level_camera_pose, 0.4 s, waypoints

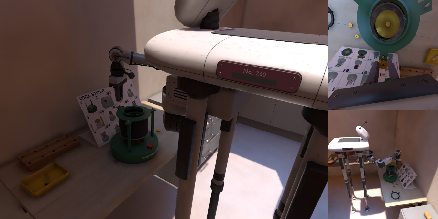R -221 443 1045, -1 100 1, -27 1 -96, 23. Base. Camera 725, 1 44 90, 100 -3 0
R445611511499600501473501404023 B500500500

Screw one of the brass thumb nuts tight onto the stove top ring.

R445616511499600501473501404000
